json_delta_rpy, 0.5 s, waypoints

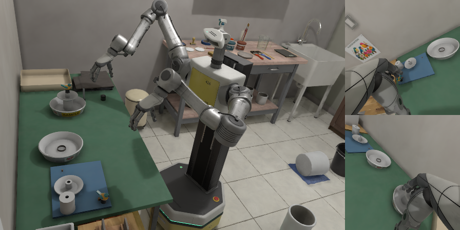R 487 -462 236, 0 0 -100, 100 0 0, 104, tips 9 -10 133, 25 112 135, 7 113 135, -11 113 131. L 587 88 282, 0 0 -100, -100 0 0, 104, tips 9 10 133, 25 -112 135, 6 -113 135, -11 -113 131. Base. Camera 1261 930 1008, -61 -60 -53, -76 64 15

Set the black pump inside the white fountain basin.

{"right": {"position": {"x": 3.1, "y": -1.1, "z": -2.1}, "rotation": {"roll": 0.1, "pitch": 0.1, "yaw": 0.0}}, "left": {"position": {"x": 3.1, "y": -1.3, "z": -1.8}, "rotation": {"roll": 0.1, "pitch": 0.1, "yaw": 0.0}}, "base": {"forward": 83.7, "left": -16.3, "turn_left": -13.7}}
